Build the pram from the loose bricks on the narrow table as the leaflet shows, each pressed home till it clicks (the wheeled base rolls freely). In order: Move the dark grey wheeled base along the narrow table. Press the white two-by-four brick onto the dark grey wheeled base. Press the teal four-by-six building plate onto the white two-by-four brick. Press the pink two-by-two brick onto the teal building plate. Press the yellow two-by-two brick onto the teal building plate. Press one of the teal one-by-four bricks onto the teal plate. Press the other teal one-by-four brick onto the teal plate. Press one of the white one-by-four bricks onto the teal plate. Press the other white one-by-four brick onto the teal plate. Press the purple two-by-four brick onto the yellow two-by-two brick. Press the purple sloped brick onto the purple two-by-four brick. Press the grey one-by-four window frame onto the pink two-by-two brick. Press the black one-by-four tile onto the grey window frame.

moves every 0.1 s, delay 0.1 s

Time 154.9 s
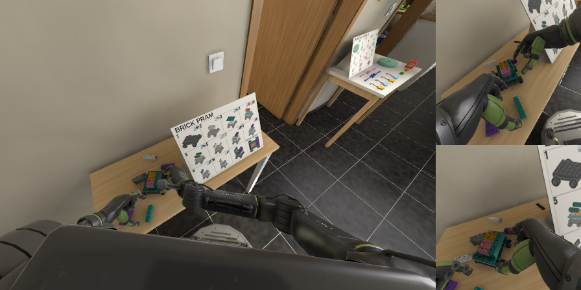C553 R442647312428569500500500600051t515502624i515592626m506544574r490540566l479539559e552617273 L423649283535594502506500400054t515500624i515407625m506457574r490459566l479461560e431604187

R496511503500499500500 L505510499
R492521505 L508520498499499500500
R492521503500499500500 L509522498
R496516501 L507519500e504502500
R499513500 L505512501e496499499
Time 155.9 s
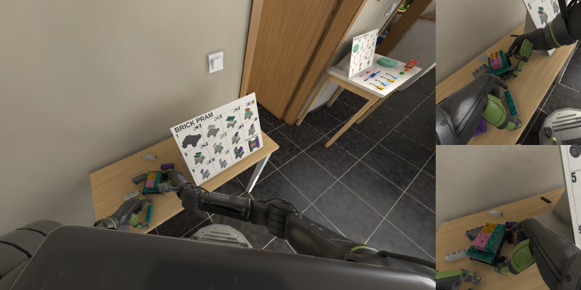C553 R438658313428569499498500600052t516501624i516592626m506544573r490540565l479539559e547618270 L427660282534594502506499400054t515500624i515407625m506457574r490459566l479461560e432604187

Rm500500497r500500497l501500497 Lt500494500i500505500
Rt498508500i500493500m500500497r500500497l500500498
Rm500500497l500500498 Lt500494500i500505500
Rr500501498l500501498 Lt500495500i500505500
Lt500495500i500505500
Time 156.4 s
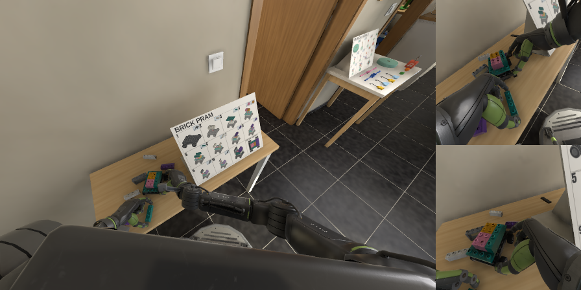C553 R438658313428569499498500600051t516502624i516592625m507544568r490540561l479540555e547618270 L427660282534594502506500400044t515493624i515413625m506457574r490459566l479461560e433604187

Rm500500499 Lt500495500i500505500
Rm500500498r500501499l500501499 Lt500500501i500501500
Rt497506501i499496501 Lt500494500i500506500m500500499r500500499l500500499
Rt497505501i499497501 Lt501487499i501513499m500500497r500500497l500500497
Rt497504500i499498500m500500501r500500501l500499501 Lt501481498i501518498
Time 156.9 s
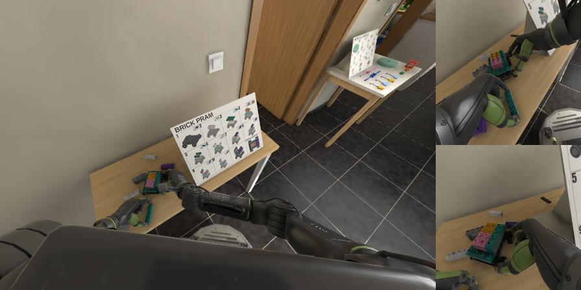C553 R438658313428569499498500600052t516501624i516592626m507544566r490542559l478541554e547618270 L427660282534594502506500400039t515490625i515416625m506457573r490460565l479461559e432604187

Rt498506500i500495500m500500502 Lt501483498m500500497r500500497l501500497
Rt498509500i500493500 Lt501482498i502519498m500500497r500500497l501499497
Rt497509501 Li502519498m500500497r500500497
Rm500500499r499500499l501500499 Lm500500497r500500497l500500498
Rt497507501i499495501m500500498 Lm500500497r500500497l500500498
Rt497506500i499496500
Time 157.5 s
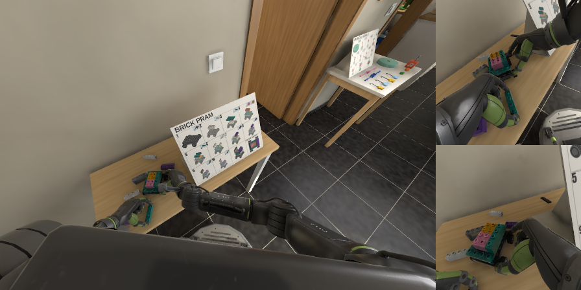C553 R438658313428569498498500600051t516501624i516592625m507544568r490541560l479540554e547618270 L427660282534594502506500400038t515490624i515417625m506457568r490460560l479461554e432604187

Rt497505500i500497500m500501500 Lm500500497r500499497l500499498
Rt497508500i500494500 L500500501
Rt497507501i500495501l500501500
Rt497505501i500497501 Lm500499498r499499499l500499499
Rm500499501r500500501l500500501
hold
Rt498506500i500496500 L500498501m500499499r500499499l500499500
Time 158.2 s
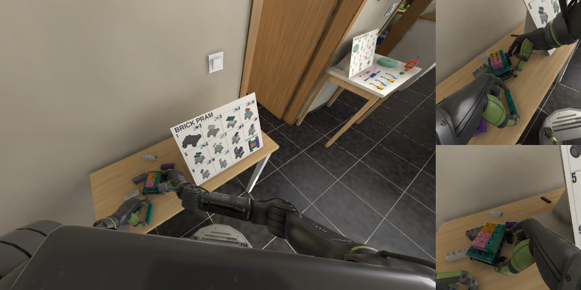C553 R438658313428569498498500600052t516501625i516592626m507544568r490541560l478540555e547618270 L427660282534594502506499400039t515490624i515417625m506456563r490458557l478459551e432604187

R501501501t499502500i500499500m500501500 L500493501
R502496501t500499500i500501500m500501499r500500499l500501499e501498504 L500486501
R505488501t500497500i500503500e506497506 L497477503
R509480501e510497507 L494471507500499499500
R514473500t500498500m500499503r500500502l500500501e515496508 L488467515500498498500
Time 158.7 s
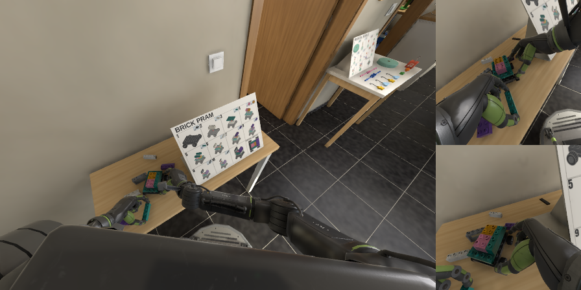C553 R440653313428570499498500600056t516499624i516594626m507545567r490541560l478541554e550617272 L425651284535594502507500400039t515490624i515417625m506455562r490457556l478458551e430603187

R516470500t499499500i499501500m500499505e516494510 L484466523500498497500
R509478501500500497500m500499505l501498503 L485470532500499495500
R500489501500500493500m500500504r500500502l501498503 L490474538500501494500
R494498500500500490500r500500502l501499503 L495481543500505498500
R494502500500500489500t499504500i499496500r500499504l501500503 L499488544500507503500
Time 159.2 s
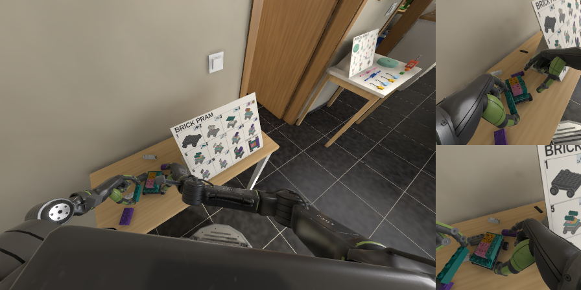C553 R443645313435576499499500600057t515498624i516596626m507543574r490541563l478539558e551614277 L419636302542591502506499400039t515490624i515417625m506455562r490457556l478458551e410609204

R496503500500500490500t500505501i500495501 L502498536500505506500
R497501499500500492500t500504500i500497500l500500501 L504506524500503506500
Rt500505500i500496500 L504505511500501504500
Rt500500499i500500499
Rt500505500i500495500r500500499
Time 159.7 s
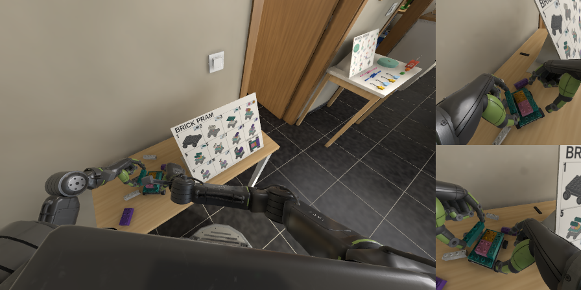C554 R442646313444583499499500600047t515504625i515590626m507544574r490540566l479539559e546612279 L419637313535594499500498400039t515490624i515417625m506455562r490457556l478458551e404612217

R501500500t500498500i500502500r501500500
Rr500500501
Rr500500501
L501499499
L502499498
hold
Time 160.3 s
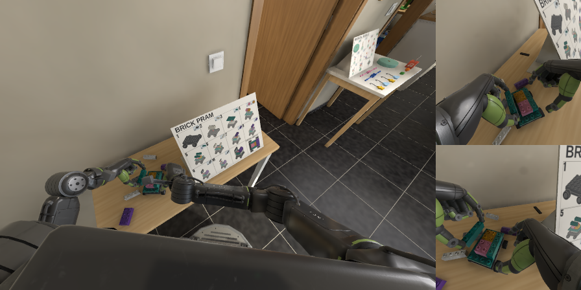C553 R442646313444583499499500600050t515503625i515591626m507544574r490540566l479539559e546612279 L419637313535594499500499400039t515490624i515417625m506455562r490457556l478458551e404612216

hold
hold
R495512499 L501499501501499500500
R491523498e489502495 L501499502501498500500
R492522498
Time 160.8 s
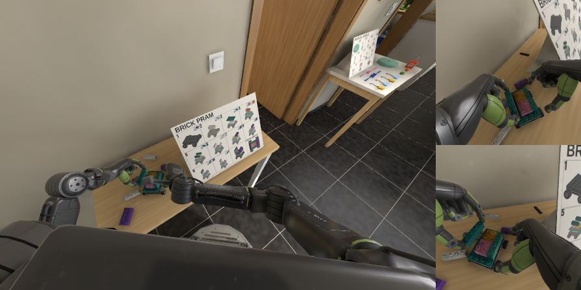C553 R440650313444583499499500600050t515503625i515591626m507544574r490540566l479539559e544613277 L420637313535594500501500400039t515490624i515417625m506455562r490457556l478458551e405612216

R496515500501500500500 L501499500
R499514500
R500512499
R501507499
Rt500504500i500497500r500500499
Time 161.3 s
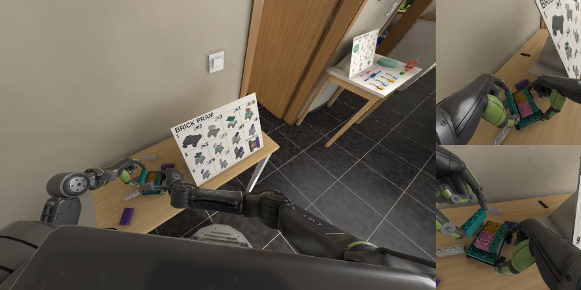C553 R438657313444583499498499600052t516501624i515592626m507544574r490540566l479539559e542614276 L420637313535594500502500400039t515490624i515417625m506455562r490457556l478458551e405612216

Rt499509501i500493501m500500498r500500497l500500498
Rm500500497l501500497
Rm500500497r500500497
Rm500500497r500500497l501501498
Rm500500497r500500497l500500498 L501500501
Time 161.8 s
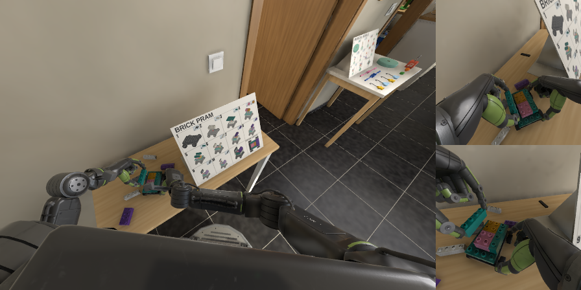C553 R438657313444583499498500600052t516501625i516592626m507544570r490540562l479539556e542614276 L419637313535594500502500400039t515490624i515417625m506455562r490457556l478458551e405612216

Rm500500497r500501498l500501498 L501502501500499500500
L501506501
L501512501
L502512501
L505509500
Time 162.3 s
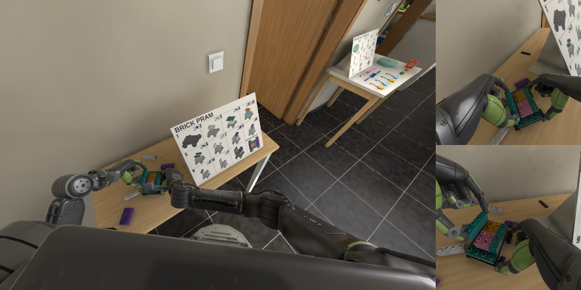C553 R438657313444583499498500600052t516501625i516592626m507544568r490541560l479540554e542614276 L420642314535594501503500400039t515490624i515417625m506455562r490457556l478458551e406613216

L505507500
L503507501
L502506500
Lt503482498r500499500
hold
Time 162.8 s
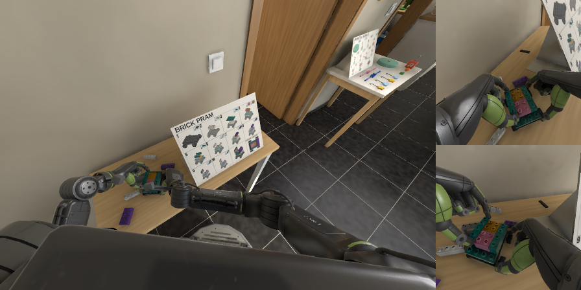C553 R438657313444583499498499600052t516501625i516592626m507544567r490541560l479540554e542614276 L421645314534594501503500400039t514489624i515416625m506455562r490457556l478458551e408614215

hold
L502501498t503473496i502527496m500500501
L502500495t504468494i503532494
L502500494i503533493
Rm500500501 L502500495
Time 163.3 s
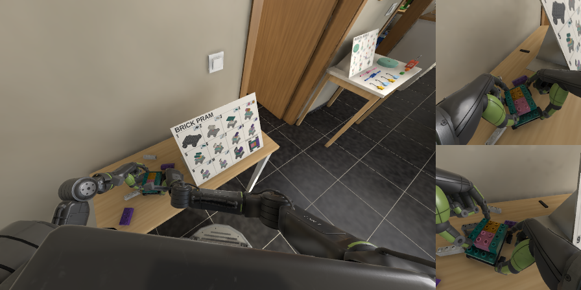C553 R438657313444583499498500600052t516501625i516591626m507544567r490541560l479540554e542614276 L421645312534594501503500400038t514488624i515416625m506455563r490457556l478458551e408613214

Rt499510500 L502500499
Ri499495500l500500501 L502500503
L502500506
Rt500508501i499493500 L502500508
L502500504
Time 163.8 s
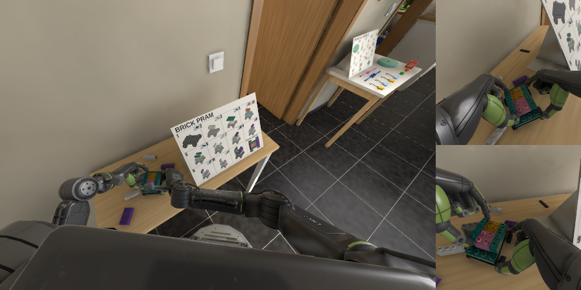C553 R438658313444583499498500600051t516502624i516593625m507544568r490541561l479541555e542614276 L421645314534594500503499400039t514491624i514419625m506455563r490457556l478458551e408614216

Rm500500499l500500499 L502500499
Rr500501499 L502502498
Rm500500498r500501498l500500498 L502504498t505465493i504530494
L502507498
Rt498509501i499494501m500501498r499500498 L502510498
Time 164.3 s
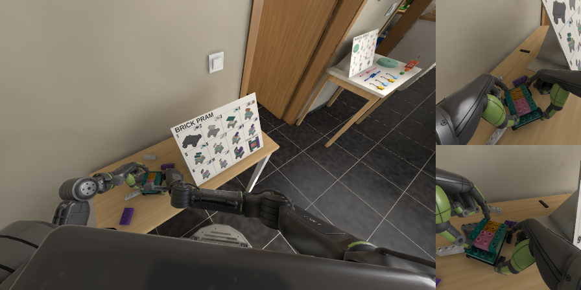C553 R438658313444583499498499600052t517501624i516592625m507544567r490542559l478541553e542614276 L420645313534594501503500400039t515490624i516418625m506455563r490457556l478458551e408614215

L502511498
Rt498508500 L503511498
Rt498508500i499493500 Lt502467493i502532493
Ri500492500m500499501r500500501 L503510498
Rm500499502r500500502l501500501
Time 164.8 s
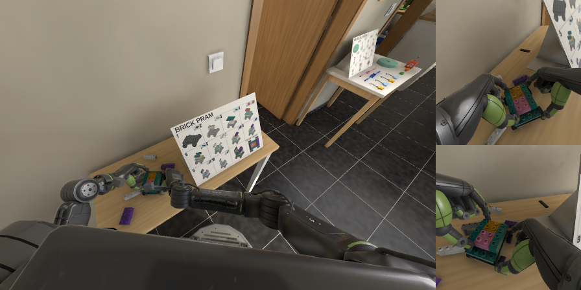C553 R438658313444583500498499600052t516501624i516592625m507544566r490542558l478540553e541614276 L420646313535594502503501400038t516489624i515417625m506455563r490457556l478458551e408614214

hold
Ri499493501
Ri499494501m500500499r500500499
Rt498505501i499496501 L502508499t502470494i503530494m500500499
Rm500501500r501500500 L502502498t501473496i502527496
Rt498508500i499493500 L502497498t501481498i502519498
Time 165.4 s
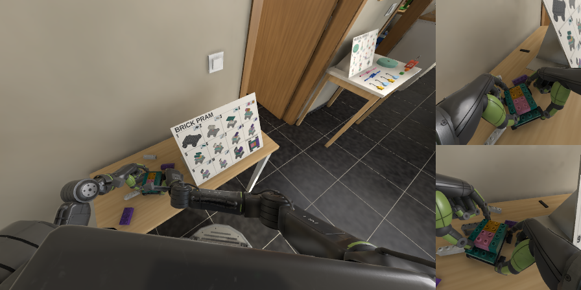C553 R437658313444583500498499600053t516501624i516592626m507544566r490542559l479540554e541614276 L420646313535594502503501400038t515489624i515417625m506455563r490457556l478458551e408614214

Rt499510500 L502497499t500494500i500507500m500500501
Rm500500501r499500500 Lt501502500i501500500m500500501
Rm500499501 L502498499t501503500i500498500
Ri500494501m500499500 Lt501505500i500497500
Rm500500499 Lt500509500i500493500m500501505r500502503l501502503
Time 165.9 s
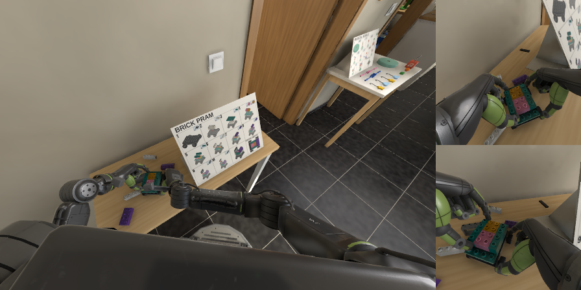C553 R438658313444583499498499600052t516501624i515592625m507544568r490542560l479540554e542614275 L421646312535594501503500400043t515491624i515413625m506455563r490457556l478458551e408613214

Rt498507501i500495501r500500499l500500499 Lt500506500i500493500m500500506r500501503l500501503
Rt498505501i500496501 Li500496500m500500506r500502506l500501504
Rt498504500i499497500r500500501l501500500 L500498500i500501500m500500505r500501503l500501502
R502500500t500502500i500499500r500500501l500500501 L500491500t500499500i500503500m500501505l500500502
R502495500t500499500i500501500 L500484500r500500502l501501504e496500504
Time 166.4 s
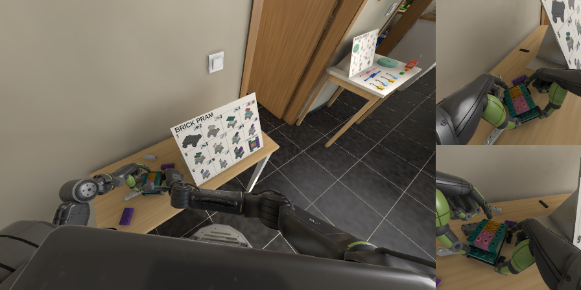C553 R438658313444583499498500600053t516501624i516593626m507544567r490541559l479540554e542614276 L421645312535594501503500400052t515498624i515408625m506456571r490459562l478460555e408613214

R503488501t500498500i500502500 L498482499500504502500l501501503e490497505
R504481501 L496483497500509504500r500500502l501501503e483491505
R504482500500500503500t500498500i499500500m500499503r500500502l501500501 L493489495500514506500r500500502e479487504
R503487499500499507500t499499500m500499505l500500502 L490496495501516507500t500503500i500497500r500500502
R503491499500499510500t499500500m500500506r500500503 L489499494501517507500
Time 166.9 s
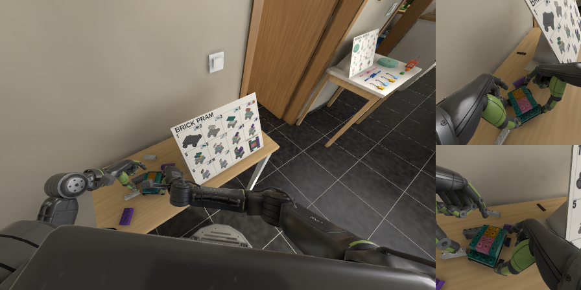C553 R439651313442581499498500600055t516499624i515594626m507543568r490541561l478540555e545614277 L418637311528596496488500401050t515497624i515409625m506456574r490459565l479461559e400609216

R503493499500499512500t499502500m500500505r500499505l501499504 L489498495502518507500
R504495499500500511500t499507501i500496501m500500502r500499503e512504496 L490498495502518507500
R503496500500500508500t500503500i500497500m500500501r500499503e509502498 L490498495502517507500r500501501
R502497500t500507500i500495500r500499500 L489500495503517507500
Rt500512500i500490500m500500497r500500497l500500498 L489502495503517506500
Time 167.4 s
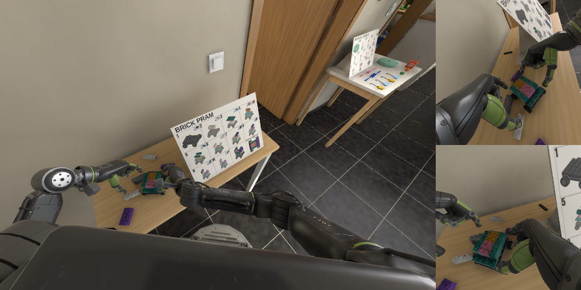C553 R440648313429570499498499600049t515503625i515590626m507543574r490540566l479539559e551616275 L411637308513599493456500410054t515500624i515406625m506456574r490460566l479461560e391602217

R501499499500500501500t500498500i500501499m500500501r500501500l500500501 L489505494503518506500
Rm500500501r500500501l500500501 L490508493503518506500
L493511493504517506500
L494513493505517506500
L496515492506518505500
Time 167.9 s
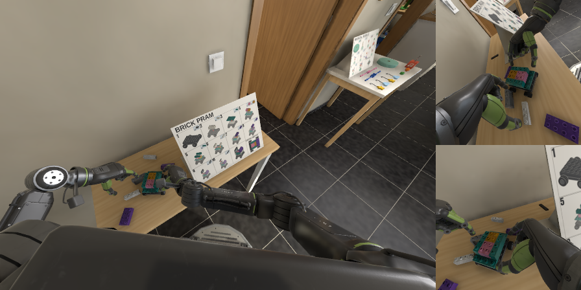C553 R440648312428569499498499600050t515503624i515591625m507543574r490540566l479539560e551616274 L405642305501600498429499429054t515500624i515406625m506456574r490460566l479461560e388598217

L497515492506517504500
L498513494505514502500
L499509495504511502500
L499504497
L500500499
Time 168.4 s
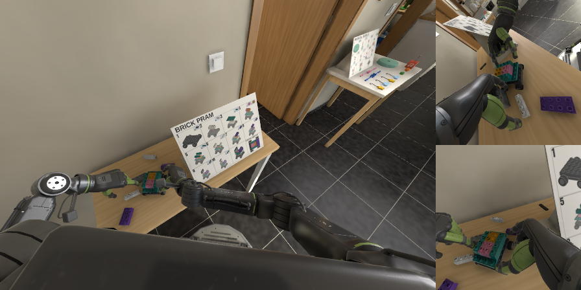C553 R440648312428570499498499600050t515502624i515591625m507543574r490540566l479539560e551616274 L403649302496600508413500450054t515500624i515406625m506456574r490460566l479461560e389598215

L501499500500500500500
hold
R500501500 L501500500t500499500i500501500
R498510500 L501510500t500494501i500506501r500500499
R497519499499501500500 L501520500499501500500t500497500i500503500
R497519499 L501522500t500494500i500506500l500500499
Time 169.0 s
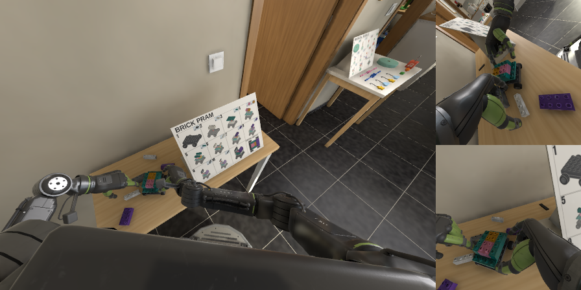C553 R439651312428570499498500600050t515502624i515591625m507543574r490540566l479539560e550617272 L403652302496600508413500450049t515497625i515410626m506456574r490460566l479461560e389599216

R498515500 L501518500t500502500i500498500l500501500
R499513499 L501512500t500501500i500499500l500500501
R500511499 L501506500r500500501l500500501
R501507499 L501502500
Rt499501500
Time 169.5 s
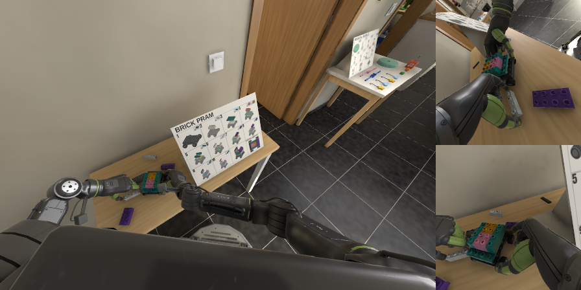C553 R438658313428569499498500600051t516501624i516592625m507543574r490540566l479539560e548618270 L403660302496600507413500451048t515496625i515410626m506456574r490460566l479461560e390601217

Rt498501500i499499501
Lt500496500i500504500
Rt497501500
Ri498498500
Rt497501500i498497500 Lt499497500i500504500
